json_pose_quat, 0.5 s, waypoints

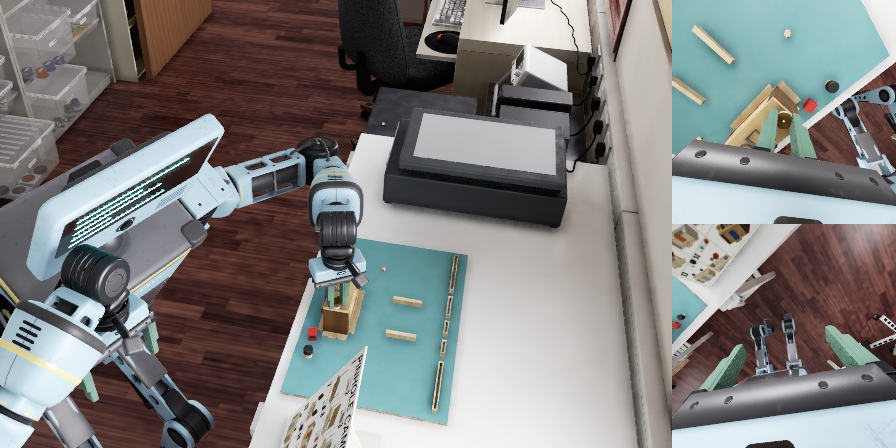R 340 -133 333, 0 0 -100, 0 -100 0, 110. L 385 366 109, 0 0 -100, -54 -84 0, 18. Base. Camera 1047 -508 1257, -46 61 -65, 79 62 1
{"right": {"position": [0.340, -0.133, 0.333], "rotation": [0.000, -1.000, 0.000, 0.000], "gripper": 0.110}, "left": {"position": [0.385, 0.366, 0.109], "rotation": [0.001, -0.960, 0.281, 0.000], "gripper": 0.018}, "base": [0.000, 0.000, 0.000]}

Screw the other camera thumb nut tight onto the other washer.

{"left": {"rotation": [0.001, -0.949, 0.315, 0.000], "gripper": 0.033}}
